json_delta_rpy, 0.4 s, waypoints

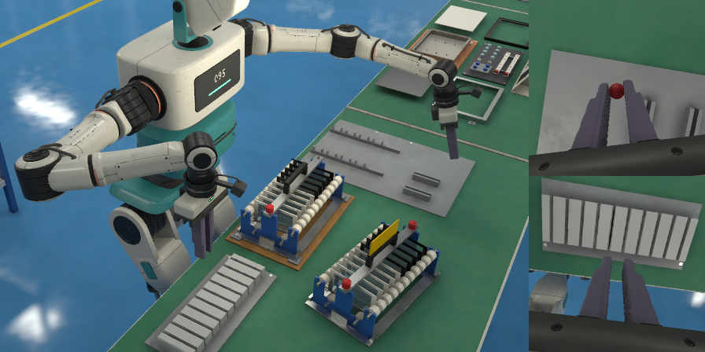R 340 -355 174, 0 0 -100, 0 -100 0, 15. L 675 439 96, 29 10 -95, 31 -95 0, 19. Base. Camera 937 -1163 1116, -39 70 -60, 86 51 3

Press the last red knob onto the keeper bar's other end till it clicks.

{"right": {"position": {"x": 0.2, "y": -0.2, "z": 0.4}, "rotation": {"roll": 0.0, "pitch": -0.1, "yaw": 0.0}}, "left": {"position": {"x": -51.1, "y": -44.3, "z": 63.9}, "rotation": {"roll": -0.2, "pitch": 0.4, "yaw": 0.0}, "grip": 0.00}}
